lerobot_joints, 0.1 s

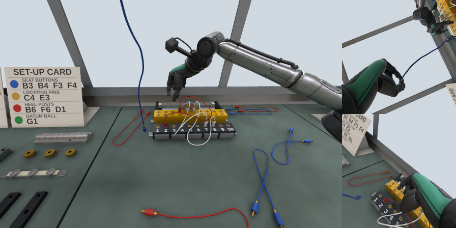R joints 107 33 -77 84 83 -66 37, 628 -27 212, -8 24 -97, 94 35 1, 22, tips 15 21 125, 15 72 126, 6 44 74, -9 41 66, -21 39 59. L joints 149 29 -67 93 66 -101 -20, 463 112 608, 72 60 -34, -64 76 0, 4, tips 17 -32 124, 17 -56 126, 7 -45 63, -10 -43 56, -22 -42 51. Torso joints 172. Base. Camera 191 -3 431, 82 -4 -58, -4 -100 1
{"right_j1.pos": 106.9, "right_j2.pos": 32.9, "right_j3.pos": -77.3, "right_j4.pos": 84.3, "right_j5.pos": 82.8, "right_j6.pos": -66.2, "right_j7.pos": 37.4, "right_grip.pos": 23, "right_thumb_x.pos": 14.9, "right_thumb_y.pos": 21.3, "right_thumb_z.pos": 124.8, "right_index_x.pos": 15.2, "right_index_y.pos": 72.3, "right_index_z.pos": 125.6, "right_middle_x.pos": 6.3, "right_middle_y.pos": 43.7, "right_middle_z.pos": 74.4, "right_ring_x.pos": -9.5, "right_ring_y.pos": 40.6, "right_ring_z.pos": 66.3, "right_little_x.pos": -21.4, "right_little_y.pos": 39.1, "right_little_z.pos": 59.5, "left_j1.pos": 149.4, "left_j2.pos": 28.5, "left_j3.pos": -66.6, "left_j4.pos": 93.0, "left_j5.pos": 65.6, "left_j6.pos": -101.0, "left_j7.pos": -19.6, "left_grip.pos": 4, "left_thumb_x.pos": 16.8, "left_thumb_y.pos": -32.2, "left_thumb_z.pos": 123.9, "left_index_x.pos": 17.1, "left_index_y.pos": -56.5, "left_index_z.pos": 125.8, "left_middle_x.pos": 6.5, "left_middle_y.pos": -45.3, "left_middle_z.pos": 62.9, "left_ring_x.pos": -9.7, "left_ring_y.pos": -43.0, "left_ring_z.pos": 56.0, "left_little_x.pos": -21.8, "left_little_y.pos": -42.0, "left_little_z.pos": 50.9, "t1.pos": 172.1, "forward.pos": 0.0, "left.pos": 0.0, "turn_left.pos": 0.0}

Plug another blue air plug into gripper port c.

{"right_j1.pos": 105.0, "right_j2.pos": 43.0, "right_j3.pos": -76.6, "right_j4.pos": 100.0, "right_j5.pos": 82.2, "right_j6.pos": -63.2, "right_j7.pos": 52.2, "right_grip.pos": 22, "right_thumb_x.pos": 15.0, "right_thumb_y.pos": 21.4, "right_thumb_z.pos": 124.8, "right_index_x.pos": 15.0, "right_index_y.pos": 72.4, "right_index_z.pos": 125.5, "right_middle_x.pos": 6.3, "right_middle_y.pos": 43.7, "right_middle_z.pos": 74.5, "right_ring_x.pos": -9.5, "right_ring_y.pos": 40.4, "right_ring_z.pos": 65.9, "right_little_x.pos": -21.2, "right_little_y.pos": 39.1, "right_little_z.pos": 59.5, "left_j1.pos": 150.3, "left_j2.pos": 27.4, "left_j3.pos": -66.5, "left_j4.pos": 90.4, "left_j5.pos": 65.6, "left_j6.pos": -101.0, "left_j7.pos": -21.1, "left_grip.pos": 0, "left_thumb_x.pos": 19.1, "left_thumb_y.pos": -47.2, "left_thumb_z.pos": 119.0, "left_index_x.pos": 18.3, "left_index_y.pos": -41.2, "left_index_z.pos": 119.5, "left_middle_x.pos": 6.5, "left_middle_y.pos": -44.8, "left_middle_z.pos": 63.0, "left_ring_x.pos": -9.8, "left_ring_y.pos": -43.1, "left_ring_z.pos": 55.9, "left_little_x.pos": -21.4, "left_little_y.pos": -41.6, "left_little_z.pos": 51.0, "t1.pos": 171.6, "forward.pos": 0.0, "left.pos": 0.0, "turn_left.pos": 0.0}
